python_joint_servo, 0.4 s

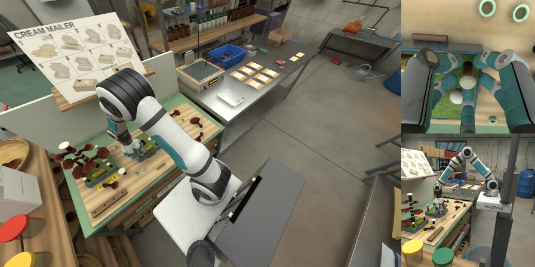R joints -12 37 109 0 35 -21, 552 108 84, 0 0 -100, 83 56 0, 33, tips 0 -26 147, 24 -8 146, 14 19 146, -14 20 146, -23 -7 147. Torso joints 720. Base. Camera -9 133 856, 39 -44 -81, -74 -67 0
arm.servo_j([-0.216, 0.638, 1.900, -0.005, 0.604, -0.372])
arm.gripper.move(0.033)
arm.move_thumb(0.000, -0.026, 0.147)
arm.move_index(0.024, -0.008, 0.146)
arm.move_middle(0.014, 0.019, 0.146)
arm.move_ring(-0.014, 0.020, 0.146)
arm.move_little(-0.023, -0.007, 0.147)
torso.move(0.720)
base.move(0.000, 0.000, 0.000)

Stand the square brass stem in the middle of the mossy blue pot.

arm.servo_j([-0.213, 0.591, 1.910, -0.012, 0.640, -0.370])
arm.gripper.move(0.039)
arm.move_thumb(0.000, -0.029, 0.146)
arm.move_index(0.028, -0.009, 0.146)
arm.move_middle(0.016, 0.023, 0.146)
arm.move_ring(-0.017, 0.023, 0.146)
arm.move_little(-0.027, -0.009, 0.146)
